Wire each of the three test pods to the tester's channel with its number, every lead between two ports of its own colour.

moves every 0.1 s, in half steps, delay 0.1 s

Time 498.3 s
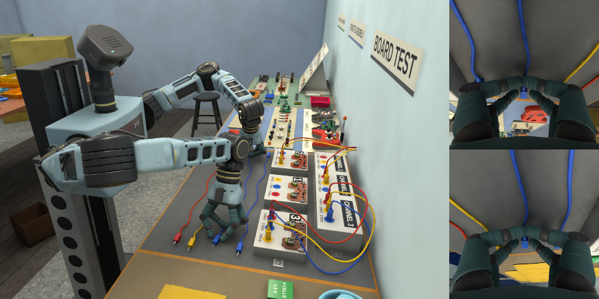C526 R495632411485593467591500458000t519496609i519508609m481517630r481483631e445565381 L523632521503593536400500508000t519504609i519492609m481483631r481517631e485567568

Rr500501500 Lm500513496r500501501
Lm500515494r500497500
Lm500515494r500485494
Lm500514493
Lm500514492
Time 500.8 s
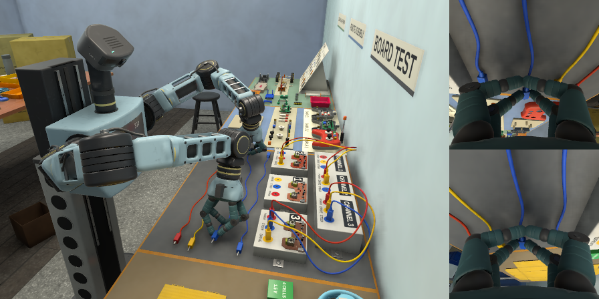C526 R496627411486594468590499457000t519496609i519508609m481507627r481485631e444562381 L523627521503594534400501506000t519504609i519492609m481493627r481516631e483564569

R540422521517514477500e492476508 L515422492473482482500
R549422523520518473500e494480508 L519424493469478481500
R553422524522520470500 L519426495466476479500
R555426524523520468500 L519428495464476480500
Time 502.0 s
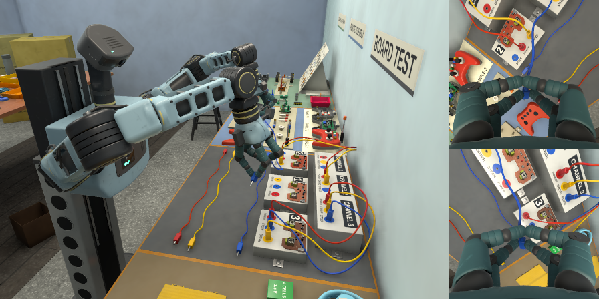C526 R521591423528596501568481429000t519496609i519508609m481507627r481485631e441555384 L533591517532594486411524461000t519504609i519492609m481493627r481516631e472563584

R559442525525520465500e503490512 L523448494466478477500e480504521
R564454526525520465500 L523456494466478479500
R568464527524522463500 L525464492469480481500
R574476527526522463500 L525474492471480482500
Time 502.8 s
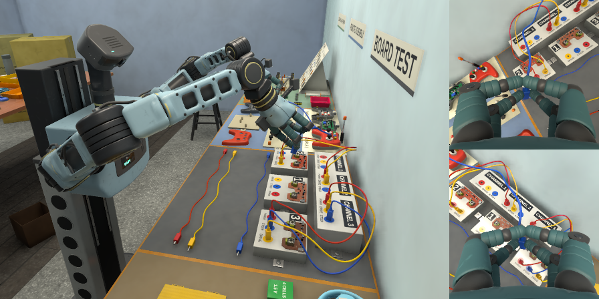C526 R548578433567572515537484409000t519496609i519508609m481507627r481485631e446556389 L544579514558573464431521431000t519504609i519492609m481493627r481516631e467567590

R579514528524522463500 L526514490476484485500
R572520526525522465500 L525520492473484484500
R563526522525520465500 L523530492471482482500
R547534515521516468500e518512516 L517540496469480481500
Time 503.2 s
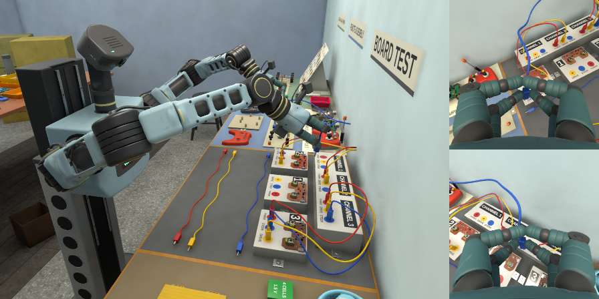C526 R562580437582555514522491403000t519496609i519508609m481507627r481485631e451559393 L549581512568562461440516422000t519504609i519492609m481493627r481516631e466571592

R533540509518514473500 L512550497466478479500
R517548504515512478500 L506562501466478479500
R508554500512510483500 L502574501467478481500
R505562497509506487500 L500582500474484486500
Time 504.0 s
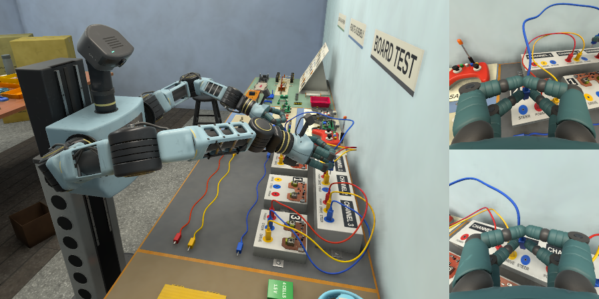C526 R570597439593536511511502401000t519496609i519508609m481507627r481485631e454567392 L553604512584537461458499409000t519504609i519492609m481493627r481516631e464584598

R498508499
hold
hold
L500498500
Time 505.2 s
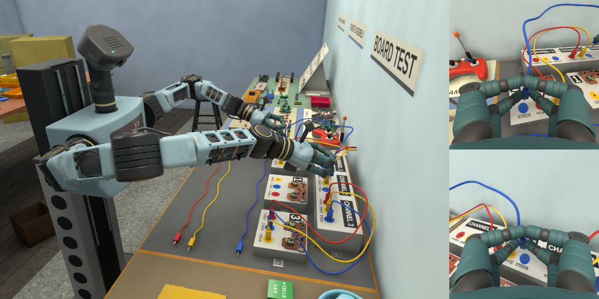C526 R570599438593536511511502401000t519496609i519508609m481507627r481485631e455568392 L553607512584536461459498409000t519504609i519492609m481493627r481516631e464584598

hold
R493506498502500500500 L494506501
R487514497504500501500 L491514504
R483522496506502501500 L487520507498500500500
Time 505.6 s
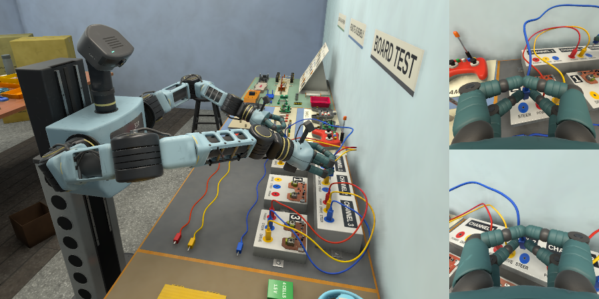C526 R570599438593535511511502401000t519496609i519508609m481507627r481485631e455568391 L553607512584536461459498409000t519504609i519492609m481493627r481516631e464585598

R482526494e497512486 L488524509496498499500
R486524495504500499500e498510490 L489522507
R491522496 L495520503
R498518499 L500516500
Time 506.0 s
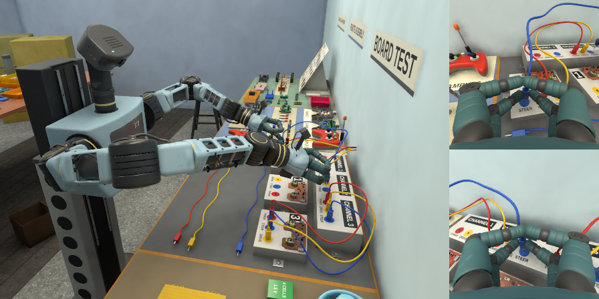C526 R567604438593535511510505401000t519496609i519508609m481507627r481485631e454570389 L551611514585535461459497409000t519504609i519492609m481493627r481516631e462586599

R502514500 L502514500
R502512500 L504512499
R502512500 L502512500
R500512498 L502512500e507494494
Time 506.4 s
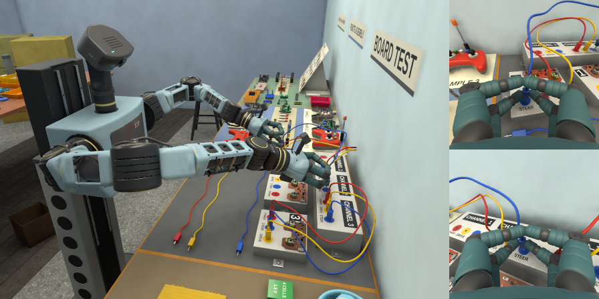C526 R568607438593535512510505401000t519496609i519508609m481507627r481485631e454572389 L552614514585535461459497409000t519504609i519492609m481493627r481516631e462587599

R500512498 L500512498
L500508500
hold
R501504498
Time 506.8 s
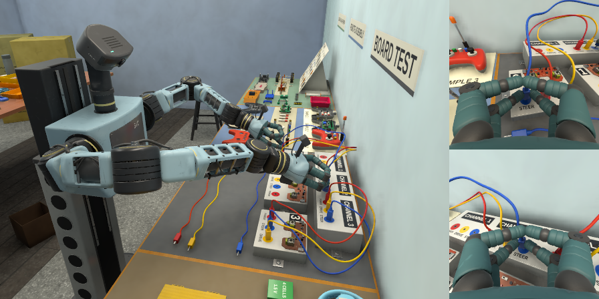C526 R568608438593535512510505401000t519496609i519508609m481507627r481484631e455573389 L552616514585535461459497409000t519504609i519492609m481493627r481516631e463587598

hold
hold
hold
hold
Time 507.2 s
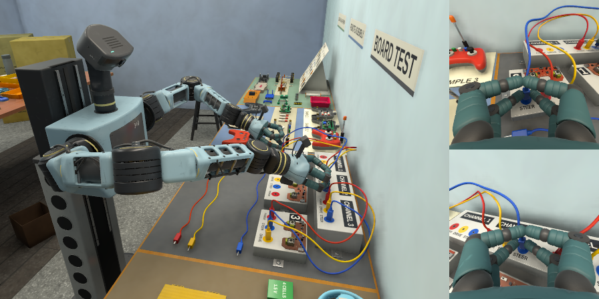C526 R568608437593535512510505401000t519496609i519508609m481507627r481484631e455574389 L552616514585535461459497409000t519504609i519492609m481493627r481516631e463587598

hold
L500500498
R498504499 L500504498
R500508498 L500508500
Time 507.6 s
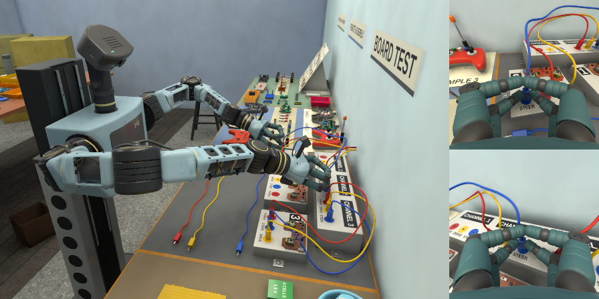C526 R568608437593535512510505401000t519496609i519508609m481507627r481484631e455574389 L552616514585535461459497409000t519504609i519492609m481493627r481516631e463587598

L500508500
hold
L502504500500500502500
hold
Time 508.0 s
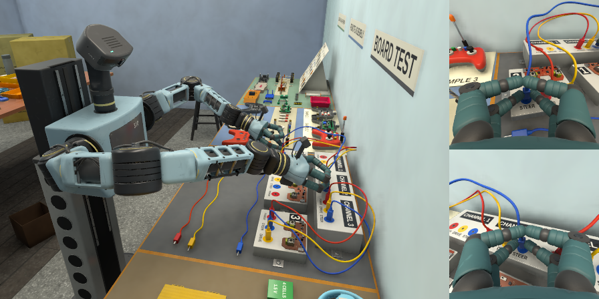C526 R568609437593535512510505401000t519496609i519508609m481507627r481484631e455574389 L552616514585535461459496409000t519504609i519492609m481494626r481516631e463587598

hold
L500504498500500500500
hold
hold
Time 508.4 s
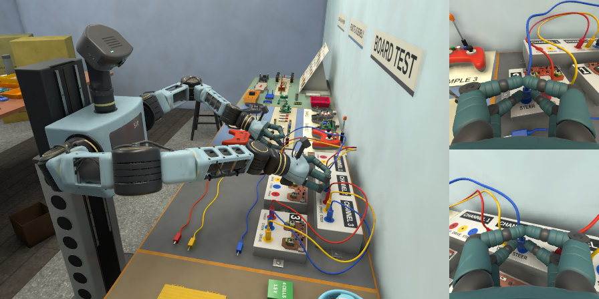C526 R568609437593535512510505401000t519496609i519508609m481507626r481484631e455574389 L552617514585536461459496409000t519504609i519492609m481494626r481516631e463587598

L500502500
hold
Lm500497500r500502500
Lm500493500r500503500
Lm500494499r500504500
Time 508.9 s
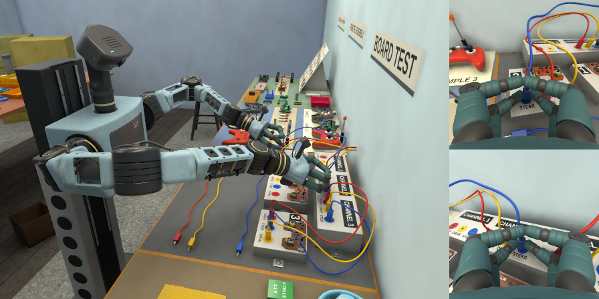C526 R568609437593535512510505401000t519496609i519508609m481507626r481484631e455574389 L552617514585536461459496409000t519504609i519492609m481493626r481518631e463587598

Lm500494498
Lm500491501r500500499
Lm500493504r500498500
Lm500498503
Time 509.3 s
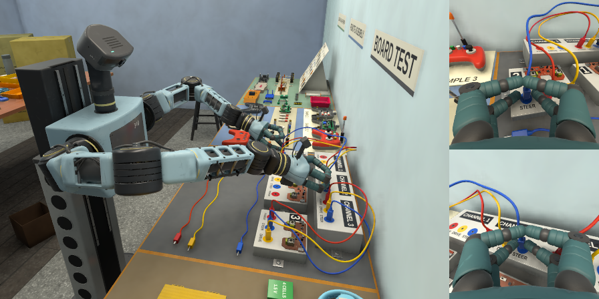C526 R568609437593535512510505401000t519496609i519508609m481507626r481484631e455574389 L552617514585536461459496409000t519504609i519492609m481484626r481520631e463587598

Lm500501503
Lm500500502
Lm500499502
hold
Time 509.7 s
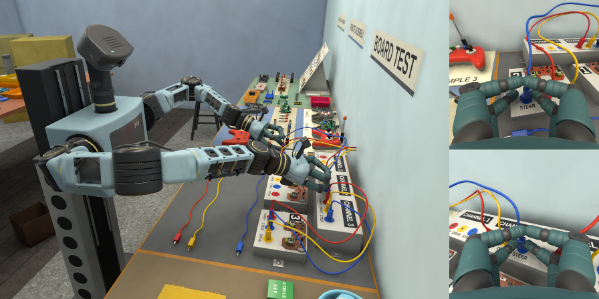C526 R568609437593535512510505401000t519496609i519508609m481507626r481484631e455574389 L552617514585536461459496409000t519504609i519492609m481482630r481518631e463587598

hold
Rm500508500r500497500
Rm500506499r500496500
Rm500506498r500495500
Rm500508500r500497500
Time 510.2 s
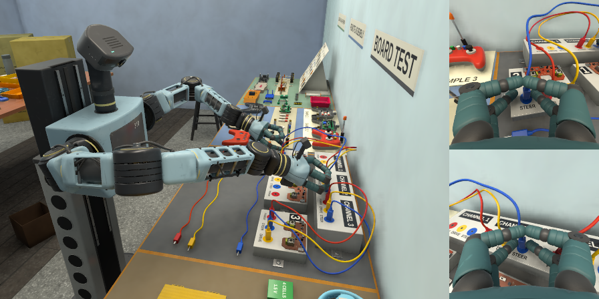C526 R569610437593535512510505401000t519496609i519508609m481512626r481481631e455574389 L553617514585536461459496409000t519504609i519492609m481482631r481518631e463587598

Rm500508503r500501500
Rm500503503
Rm500500503
Rm500499502
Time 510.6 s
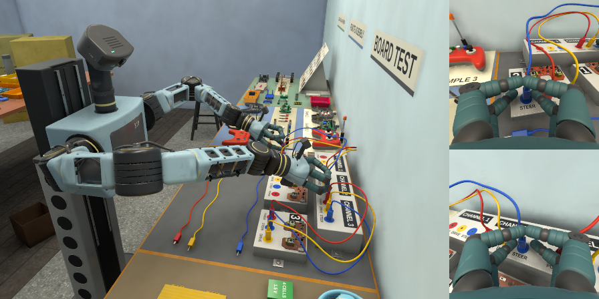C526 R568609437593535512510505401000t519496609i519508609m481517628r481481631e455574389 L552617514585536461459496409000t519504609i519492609m481482631r481518631e463587598

Rm500501503
hold
hold
R500490502497500503500 L499490496
R501480506493500506500 L499480494
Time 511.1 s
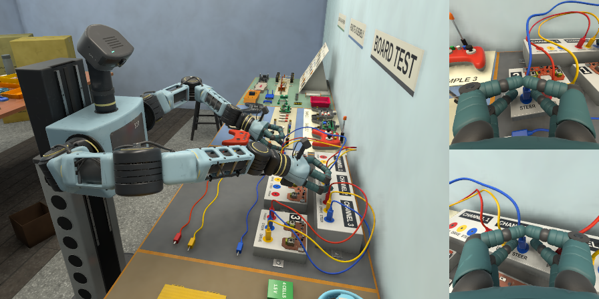C526 R569609437593536511510505401000t519496609i519508609m481518631r481482631e455574389 L553617514585536461459496409000t519504609i519492609m481482631r481518631e463587598

R504472507492500508500 L500472492
R502470508491500506500 L498472492
R501478504493500506500 L499478494
hold
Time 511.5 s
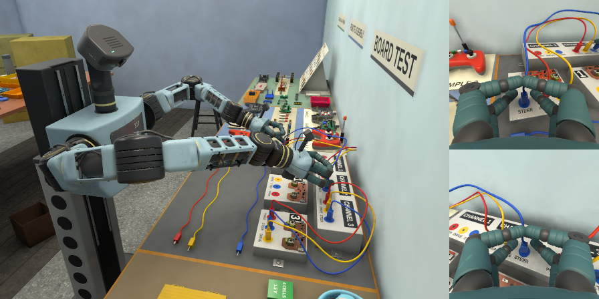C526 R569605439591540510510500401000t519496609i519508609m481518631r481482631e455569392 L553613513585536461459496409000t519504609i519492609m481482631r481518631e464586598

hold
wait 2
L498498499m500504500r500496500
Lm500509499r500490499
Lm500509499r500490499
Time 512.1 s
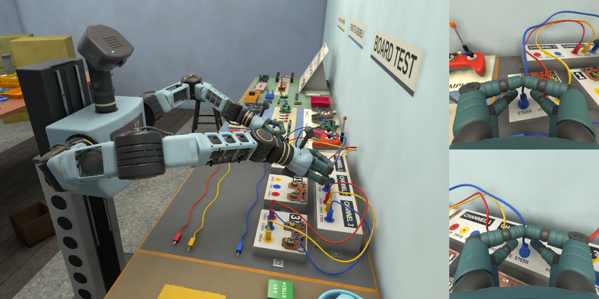C526 R569605439591541509510500401000t519496609i519508609m481518631r481482631e455568393 L553612513585536461459496409000t519504609i519492609m481483631r481517631e464585598

Lm500510499r500490498
Lm500507499
Lm500509498r500493498
Lm500511497r500489497
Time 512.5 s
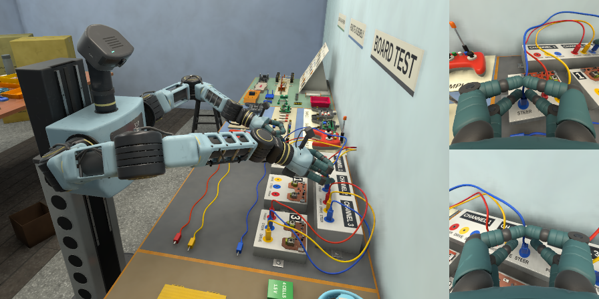C526 R569605439591541509510500401000t519496609i519508609m481518631r481482631e455568393 L553612513585536461459496409000t519504609i519492609m481491630r481509630e464585598

Lm500512496r500488496
Lm500513494r500486494
Lm500515493r500485493
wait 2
Rm500490499r500510499
hold
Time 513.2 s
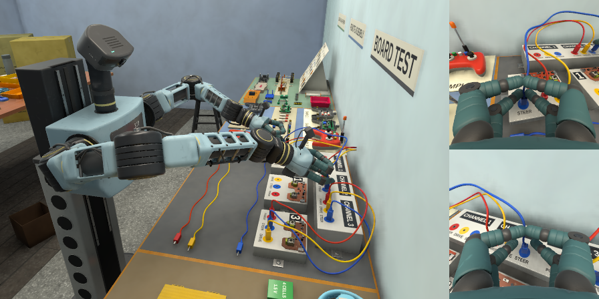C526 R569605439591541509510500401000t519496609i519508609m481518631r481482631e455568393 L553612513585536461459496409000t519504609i519492609m481492631r481509631e464585598

Rm500490499r500510499
Rm500492499r500508499
Rm500493498r500507499
Rm500489496r500510497
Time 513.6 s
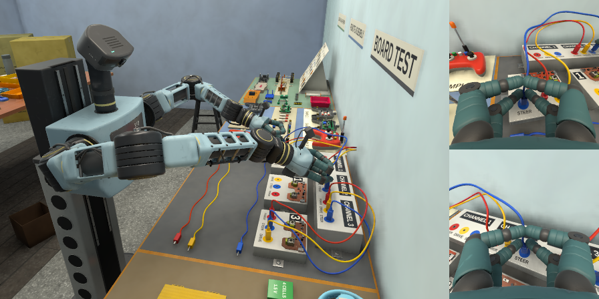C526 R569605439591541509510500401000t519496609i519508609m481509631r481491631e455568393 L553612513585536461459496409000t519504609i519492609m481492631r481509631e464585598

Rm500486494r500513495
Rm500485493r500514493
Rr500515493
hold
Rr500515493
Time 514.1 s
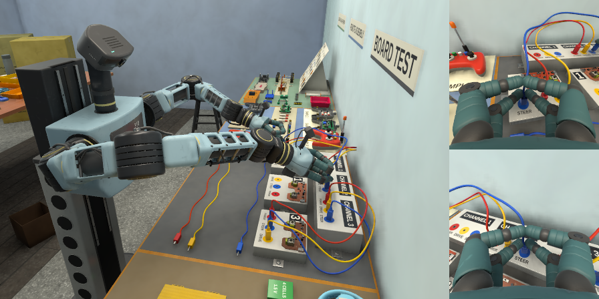C526 R569605439591541509510500401000t519496609i519508609m481509631r481492631e455568393 L553612513585536461459496409000t519504609i519492609m481492631r481509631e464585598

hold
hold
R498506500 L500506498
R498512500 L500512500
R500520500 L502520500
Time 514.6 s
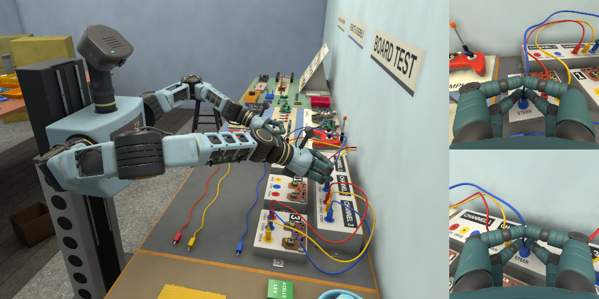C526 R569605439591541509510500401000t519496609i519508609m481509631r481492631e456568393 L553612513585536461459496409000t519504609i519492609m481492631r481509631e464586598

R502526500 L504526499
R506528499 L505526497
R504528501m500493497r500505497 L505524497
R504524501m500489495r500508495 Lm500505497r500493496
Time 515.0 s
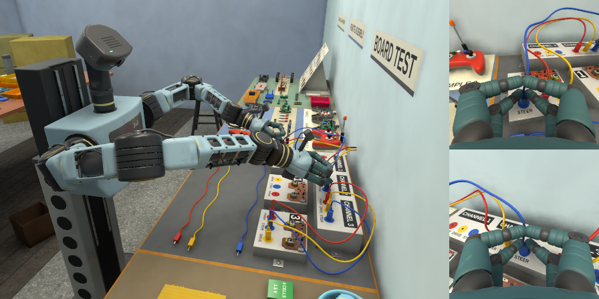C526 R569606439591540509510500401000t519496609i519508609m481509631r481492631e457570393 L553614513585535461459497409000t519504609i519492609m481492631r481509631e465586597

Rm500486493r500509495 L505522497m500508495r500491495
R506522501m500485493r500512494 Lm500510495r500489494
R504518501m500485493r500514493 L506518499m500513493r500486493
R500512502 L502510500m500513494r500485493
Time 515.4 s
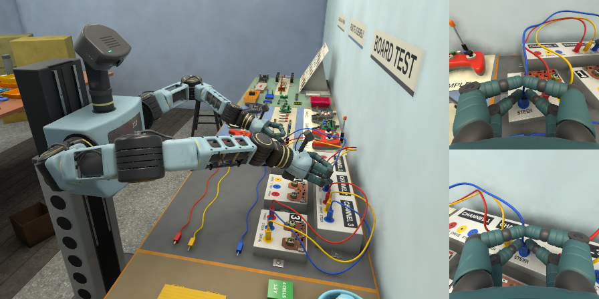C526 R570607439591540509510500401000t519496609i519508609m481508630r481492630e457571393 L553614512585534461459497409000t519504609i519492609m481492629r481509630e465586597

R496504501 L498504500m500512495
R496502501 L496502501
hold
hold
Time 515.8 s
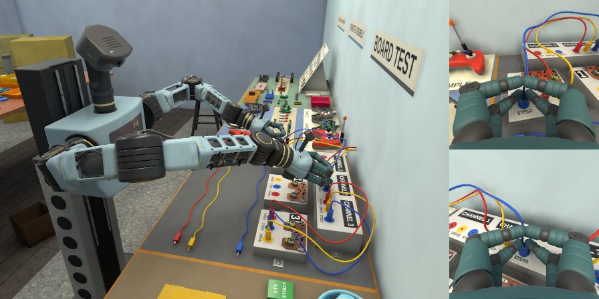C526 R570607439591540509510500401000t519496609i519508609m481508630r481492630e456570393 L553614512585535461459497409000t519504609i519492609m481492629r481509630e464586597

hold
Lm500493500r500506500
Lm500494499r500507499
Lm500494499
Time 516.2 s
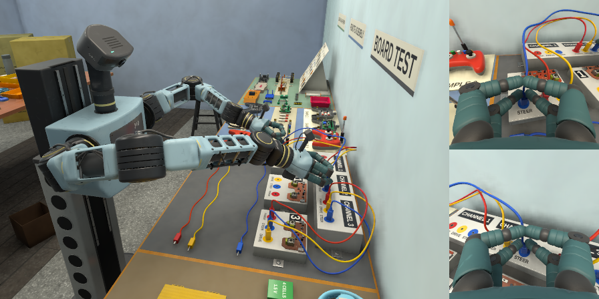C526 R570606439591540509510500401000t519496609i519508609m481508630r481492630e456570393 L553614513585536461459496409000t519504609i519492609m481489629r481512630e464586598

Lm500494498r500506498
Lm500494500r500505500
Lm500497502r500502501
Lr500500502
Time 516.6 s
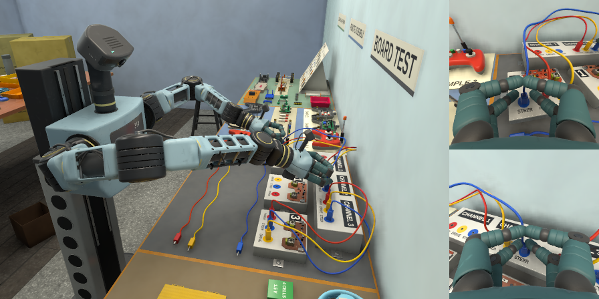C526 R570606439591540509510500401000t519496609i519508609m481508630r481492630e456570393 L553615513585536461459496409000t519504609i519492609m481482629r481518630e464586598

hold
Lm500501501
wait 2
Rm500507499r500494499
hold
Rr500494499
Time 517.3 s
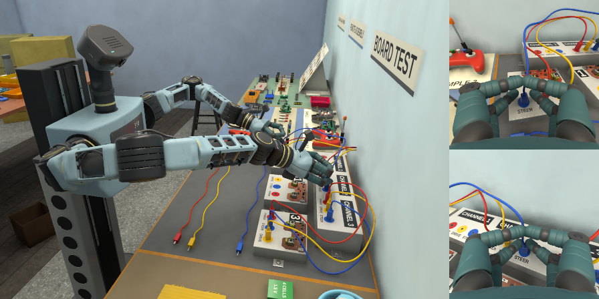C526 R569607439591541509510500401000t519496609i519508609m481512630r481489629e456570393 L553614513585536461459496409000t519504609i519492609m481483631r481517631e464586598

Rm500506498r500494498
Rm500507500r500494500
Rm500503501r500497502
Rm500500502
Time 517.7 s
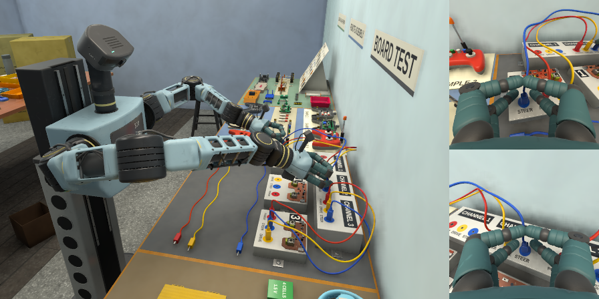C526 R569607439591541509510500401000t519496609i519508609m481519629r481483629e456570393 L553614513585536461459496409000t519504609i519492609m481483631r481517631e464586598

Rm500498502
hold
hold
R487492497e495490497 L488492503
R474484496e487484489 L479484507
